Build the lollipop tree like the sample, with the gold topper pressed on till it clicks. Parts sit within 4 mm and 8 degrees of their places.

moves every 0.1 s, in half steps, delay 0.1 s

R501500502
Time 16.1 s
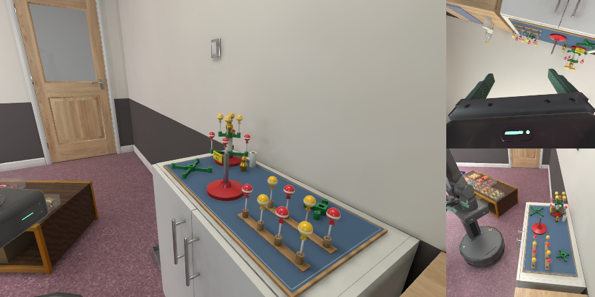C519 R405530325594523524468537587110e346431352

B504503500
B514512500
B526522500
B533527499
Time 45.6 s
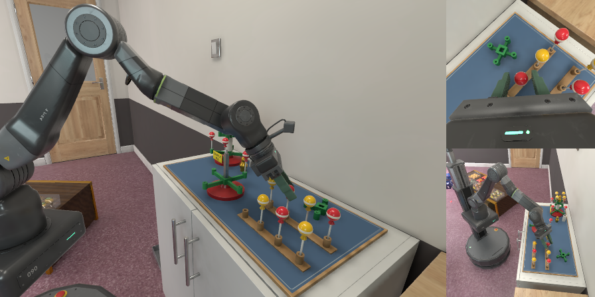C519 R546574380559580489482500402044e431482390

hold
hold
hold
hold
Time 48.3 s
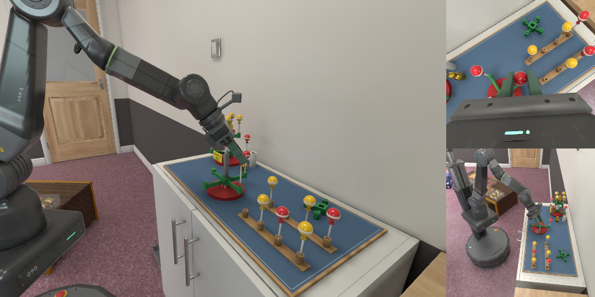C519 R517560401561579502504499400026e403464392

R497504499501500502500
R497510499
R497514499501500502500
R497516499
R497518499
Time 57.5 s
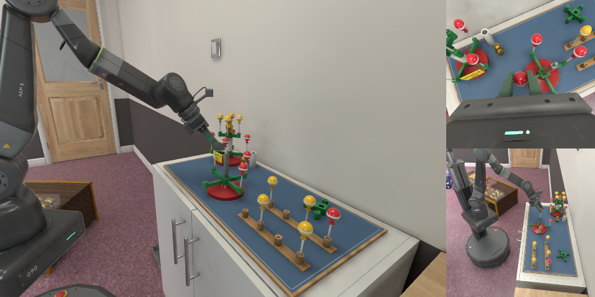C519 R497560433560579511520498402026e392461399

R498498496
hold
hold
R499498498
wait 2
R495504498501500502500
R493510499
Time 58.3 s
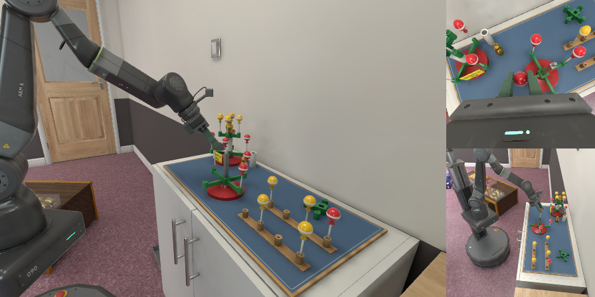C519 R497560433560579511520498402026e392461399

R495514498501500502500
R497516499
R499516498
R499516498
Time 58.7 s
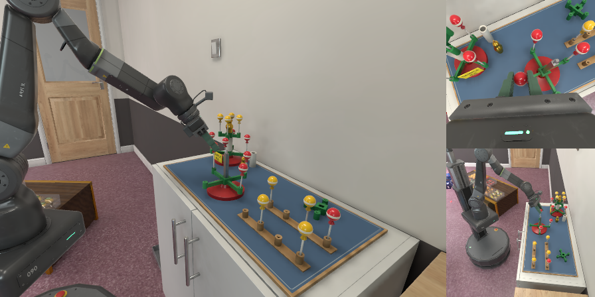C519 R496563433559580511520499402026e393462400

R499518498
R499516498500500500522
R497510499
hold
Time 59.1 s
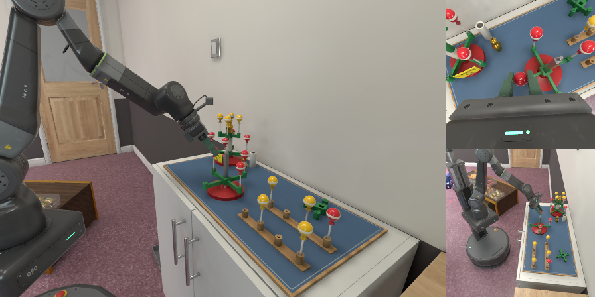C519 R496566433559580511520499402026e395463401

hold
hold
hold
hold
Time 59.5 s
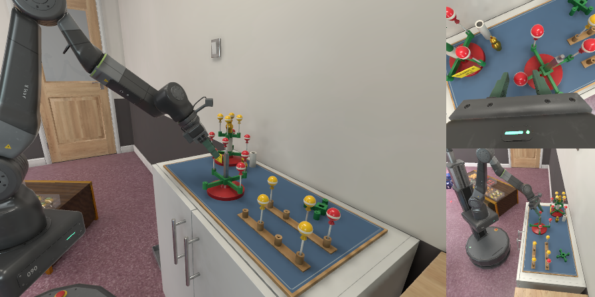C519 R496567433559580511520499402048e395463401

hold
R497488499
R497474497
R495450493
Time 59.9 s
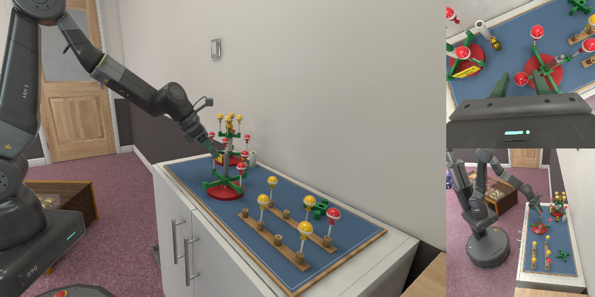C519 R496566433559580511520499402048e395463401

R498432486500502500497
R512422467500504500500
R531428444500508500500
R550454427500510500500
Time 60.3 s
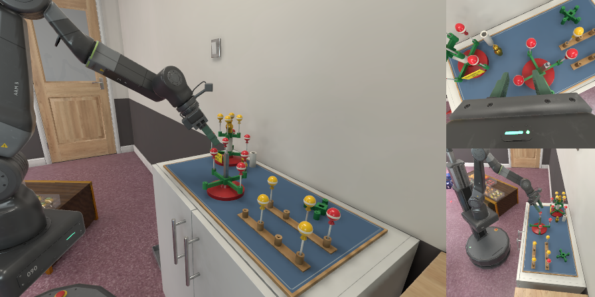C519 R497553429559580510518499402045e388460396

R563486418500512500500
R571508415500514500500
R571516415500514500500
R572518416500514500500
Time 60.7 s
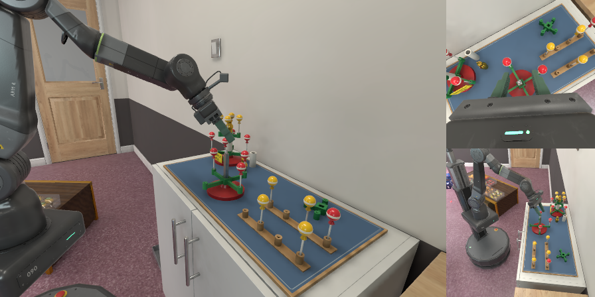C519 R509549413559580506510500401045e394461393

R572518416499514498500
R570520417499512498500
R569520415499512498500
R569518415500514500500
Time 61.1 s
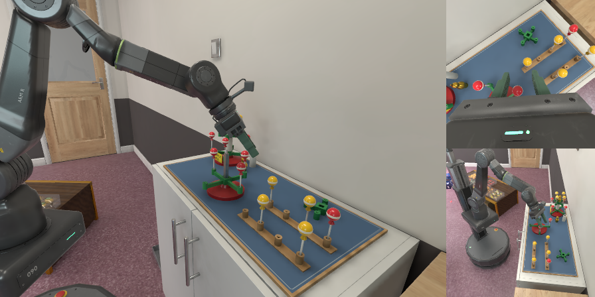C519 R525553395560580500501500400045e407466391

R569518415500514500500
R568518418499512498500
R568520418499512498500
R568518418499514498500
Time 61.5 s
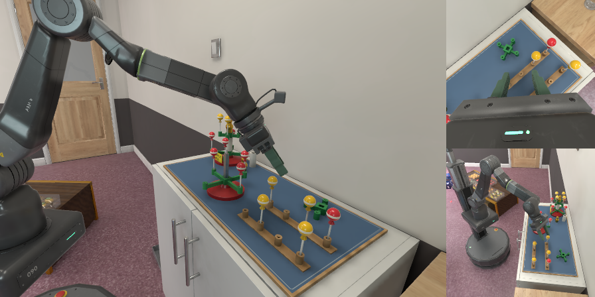C519 R540558377559580495491500400045e421474386

R568518418500512500500
R561516427502510499500
R550514438501510497500
R534508456499508498500
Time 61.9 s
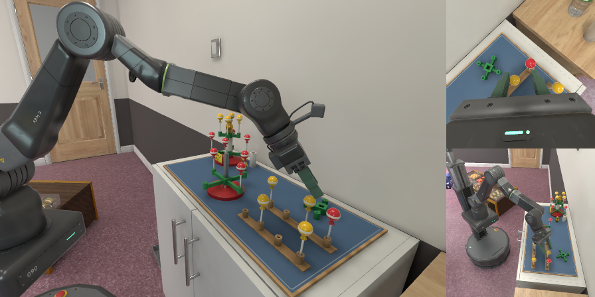C519 R555562360558581490483500402045e434484381

R520504475
R508500488
hold
hold
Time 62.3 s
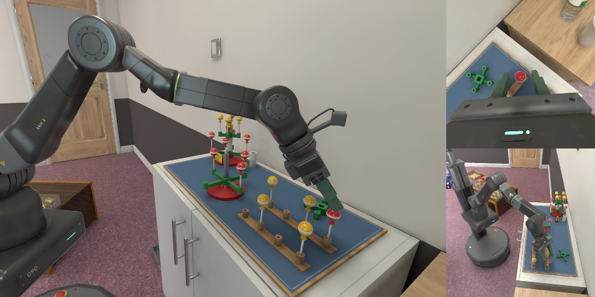C519 R560564353559580488479500402045e439489378

hold
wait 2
R497498503
hold
hold
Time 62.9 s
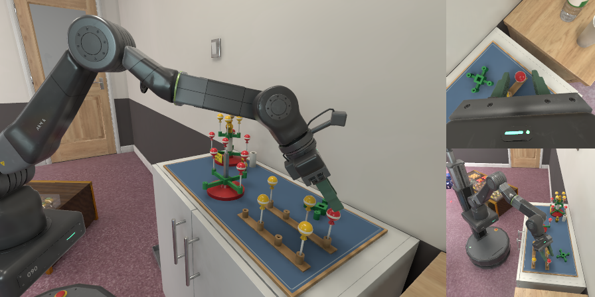C519 R560564354559580488479500402045e439489378

hold
R500502500
R502510499500502500500
R504522500
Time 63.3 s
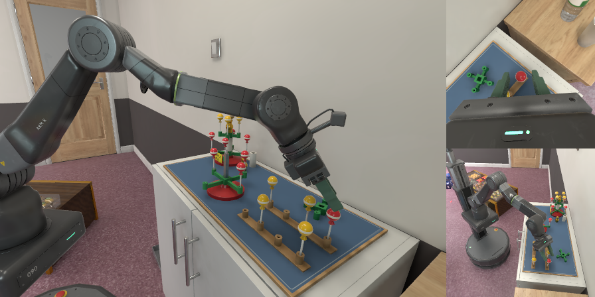C519 R560564354559580488479500402045e439489378

R506530500
R506534500
R506532498
R504524498
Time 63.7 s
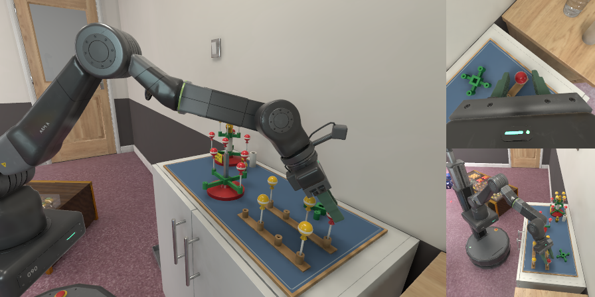C519 R562571354558580487478500402045e442492378

R504516498
hold
hold
R497496499500500500478
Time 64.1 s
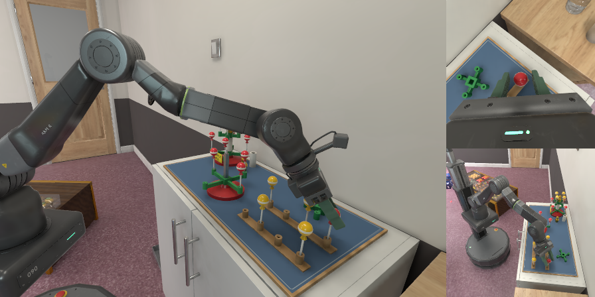C519 R563574354558580487478500402045e444495378

R497498499
hold
R498500501
hold
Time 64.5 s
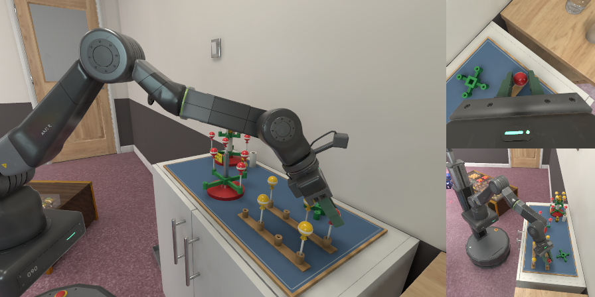C519 R563574353558580487478500402026e444494378

hold
hold
R498498501500500500496
hold
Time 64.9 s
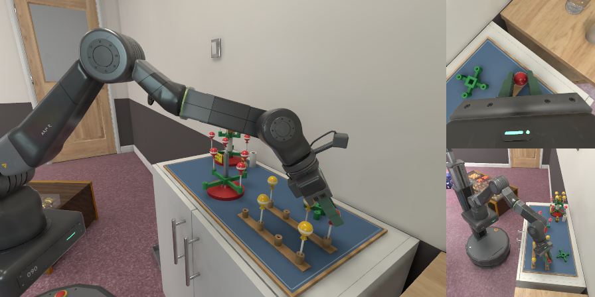C519 R563574353558580487478500402026e444494378

hold
R498488501
R498474501
R498452501
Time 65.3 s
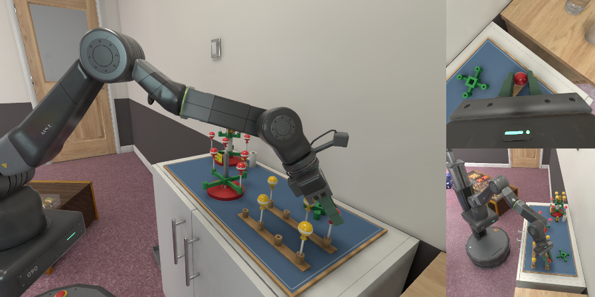C519 R563573354558580487478500402026e444494378

R496432502
R488414507
R475406517500498500500
R453418532499494498500
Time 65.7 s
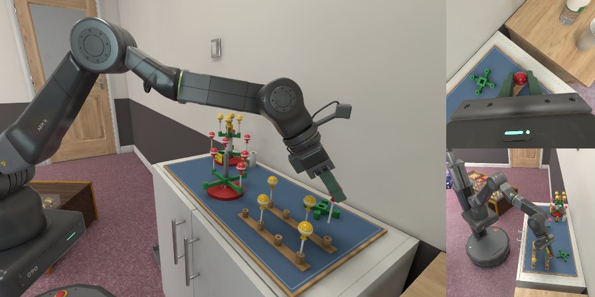C519 R561558355558580487478500402026e440490379

R432442545499492498500
R420470557500492500500
R415494561498492501500
R413508562498492501500
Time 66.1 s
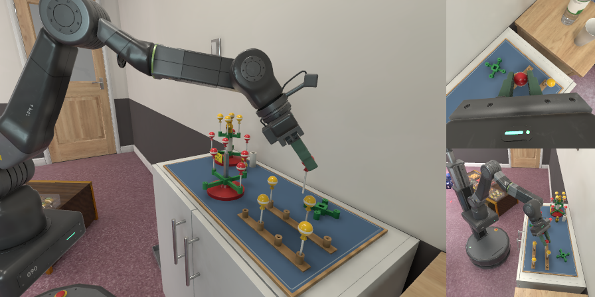C519 R547547365560580490484500401026e426477382

R413512562500492500500
R413512562502492499500
R413512562500492500500
R411510563500492500500
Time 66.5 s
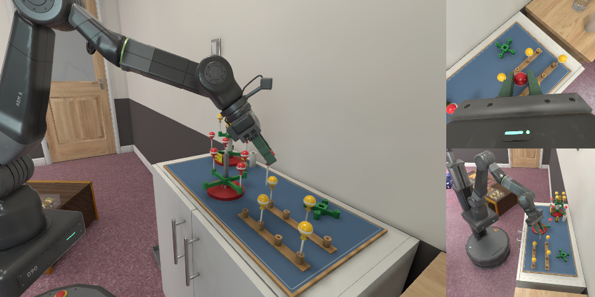C519 R529550378561579493490499401026e411467386

R411512563499490498500
R413512562499490498500
R413512562500492500500
R413512562500492500500
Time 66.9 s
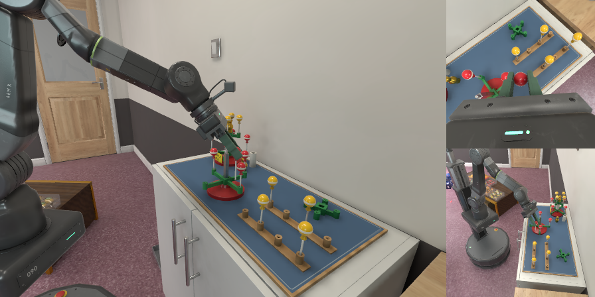C519 R510553392562578496496498400026e396461388

R415512561500492500500
R426514552500492500500
R441518541500494500500
R464522523500496500500
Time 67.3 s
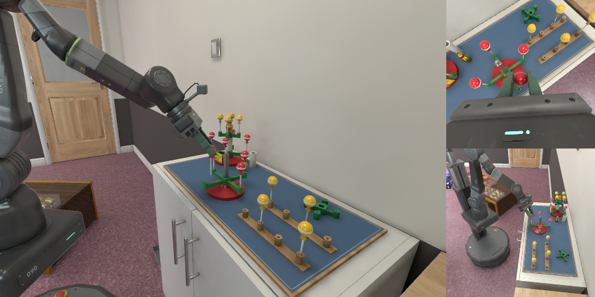C519 R494556404562578499502498400026e385458389

R485522511
R496514502
hold
hold
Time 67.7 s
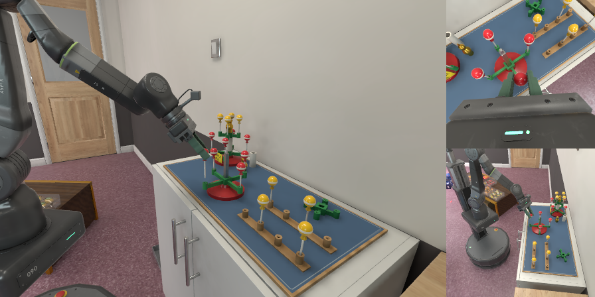C519 R491559407562578500503498400026e384458390

hold
hold
hold
R500500496
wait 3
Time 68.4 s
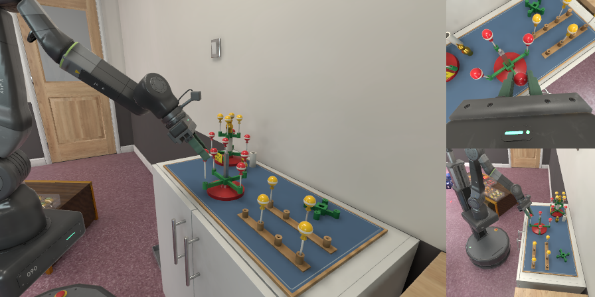C519 R491560406562578500503498400026e384458390

R497504499501500502500
R497512499
R498516501501500502500
R498518501
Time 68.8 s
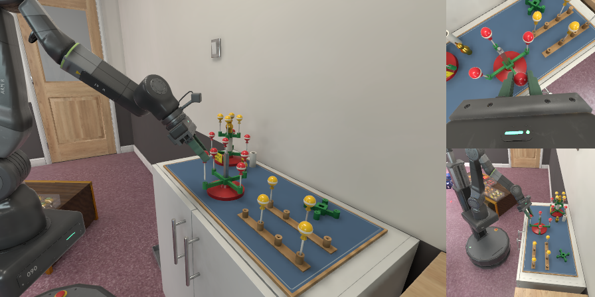C519 R491561406562579500503498400026e385458390

R498518501
R499520498
R499518498
R498514501500500500522
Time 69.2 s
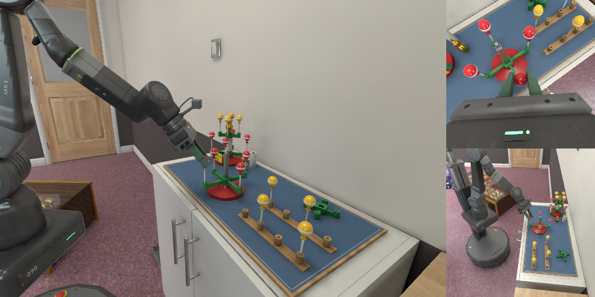C519 R491566406561579500503498400026e388459391

R498508501
hold
hold
hold
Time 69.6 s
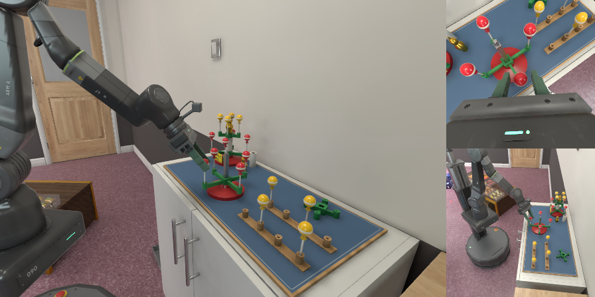C519 R491567406561579500503498400048e390459391

hold
hold
hold
R497486499
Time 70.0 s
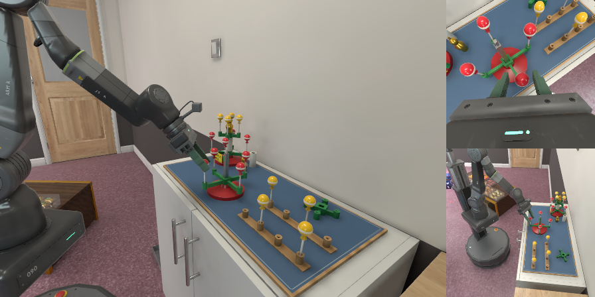C519 R491567406561579500503498400048e390459391

R496472500
R494448502500496500500
R497428508500492500500
R506420526500482500500
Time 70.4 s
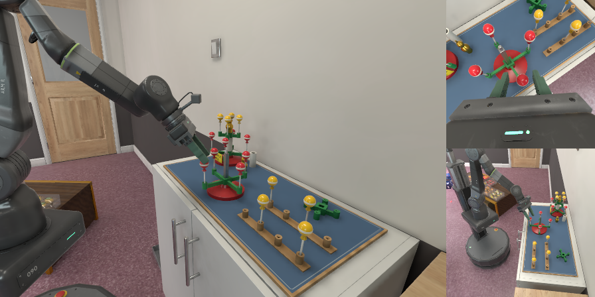C519 R490559407561579502505498400048e385458390

R517428541499472503500
R528454551497464503500
R534480555496462502500
R538502556498462501500
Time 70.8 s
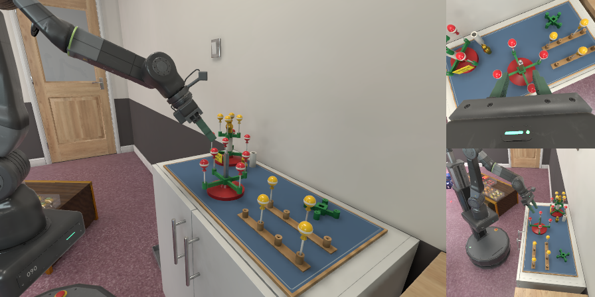C519 R494547416559580514526497403048e380457389

R537512554499462503500
R538520551499460503500
R537524554499460503500
R537526554498462501500
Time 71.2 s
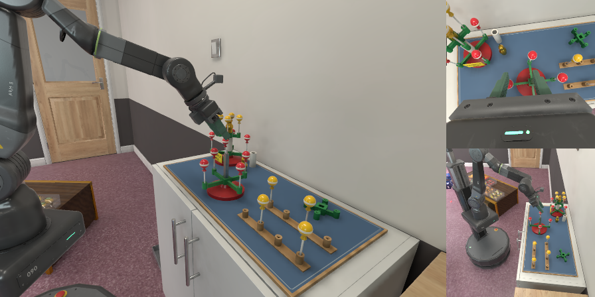C519 R503550428551581529552497415048e390460393

R537526552498462501500
R536526550499462503500
R536528550499462503500
R537528552498460501500
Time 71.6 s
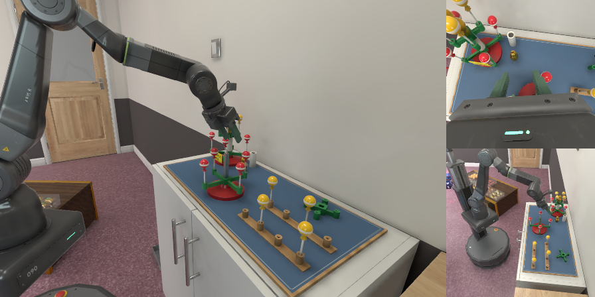C519 R511556439540582540574497432048e404466398

R534526551498460501500
R534526551501462502500
R534526551501462502500
R536526550498462501500
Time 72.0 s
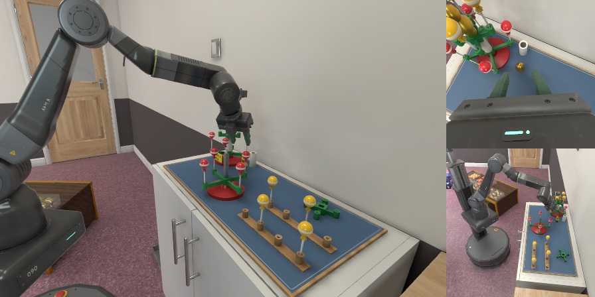C519 R519562451526583549590498456048e418475403

R535526548498462501500
R533526549499462503500
R532526547499464503500
R531522544501468502500
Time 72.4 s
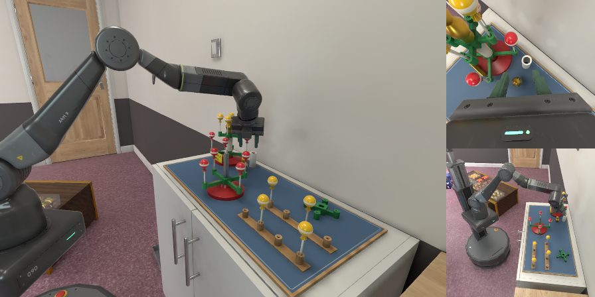C519 R527568461509584553599499484048e433489409

R526518537500472500500
R516512524500478500500
R508506514500488500500
R504500505
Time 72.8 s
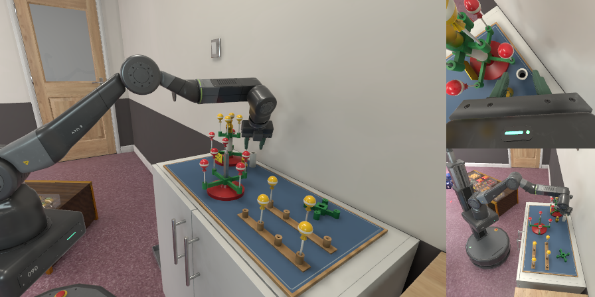C519 R532573468499585553600500503048e443503414

R500500500500498500500
hold
hold
hold
hold
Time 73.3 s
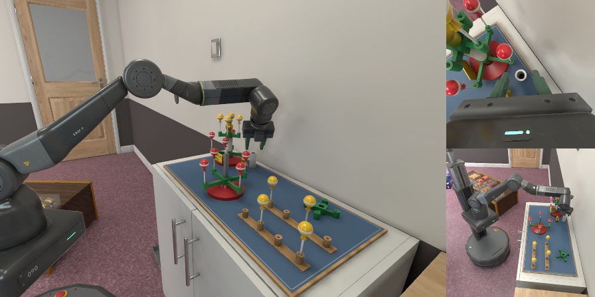C519 R533573469498585553600500504048e445506415

R497496499
R497494499
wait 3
R498506501502500499500
R497516503
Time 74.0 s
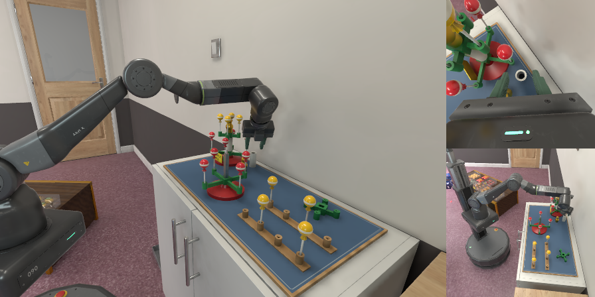C519 R533572469498585553600500504048e444506415

R498532505
R498540510500502500500
R497536508
R497522503
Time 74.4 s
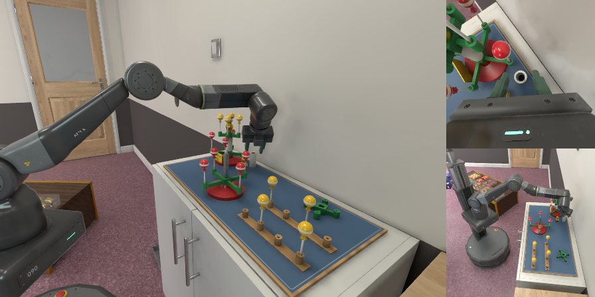C519 R533579471498584553600500504048e445508416

R498508501
hold
R497498499
R499498498502500499474
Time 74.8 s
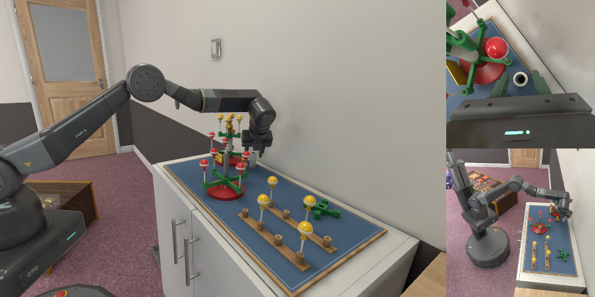C519 R533582471498585553600500503048e446509417

R499498498
R498498496500500500500
R497498499
R497498499
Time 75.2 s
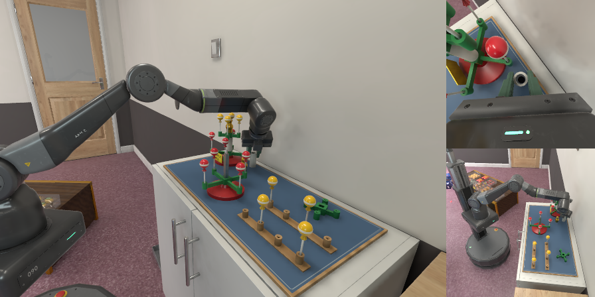C519 R533582471498584554600500503026e446509417

hold
R497498499500500500495
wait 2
R497488499
R497474497
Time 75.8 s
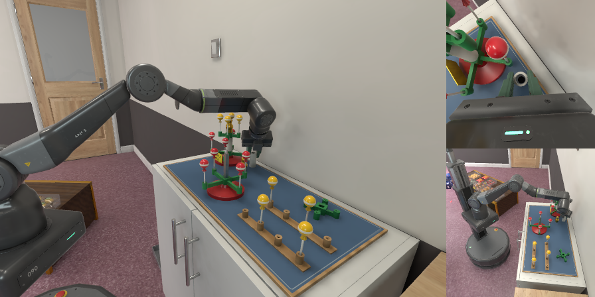C519 R533582471499584554600500503026e446509417

R498450494500502500500
R495430489500504500500
R487416475500512500500
R478412457500522500500
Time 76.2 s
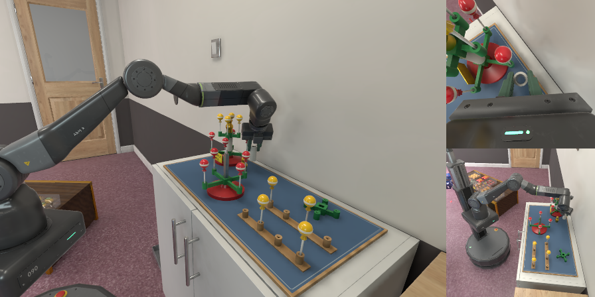C519 R532573471499584554600500502026e444505416

R470422443500530500500
R468442438500534500500
R466458434500536500500
R465468432500536500500
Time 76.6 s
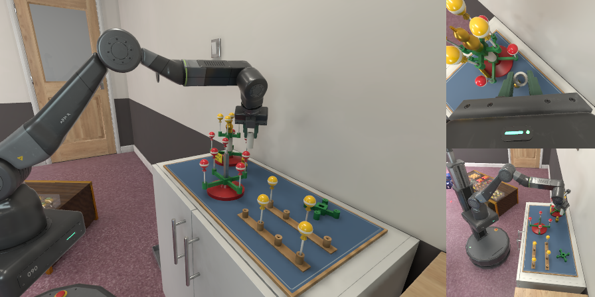C519 R527558460510584553598500481026e432487408

R465472432500536500500
R465474432498536501500
R465472432498536501500
R465472432500536500500
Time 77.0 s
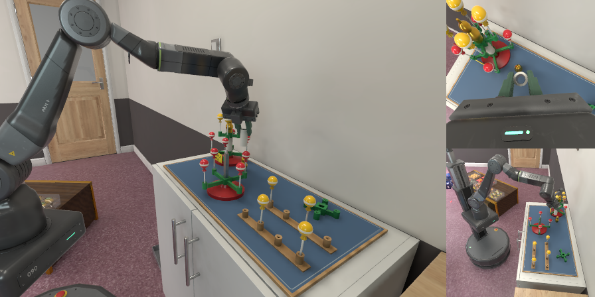C519 R520552446524584548590500456026e418474401

R467474429500536500500
R467474431498534501500
R469476441498530501500
R473480451500526500500
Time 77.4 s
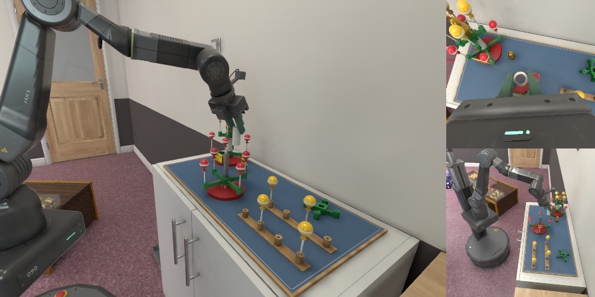C519 R513546431535584540575500434026e405466394

R481486465500520500500
R488490477500512500500
R494496490
hold
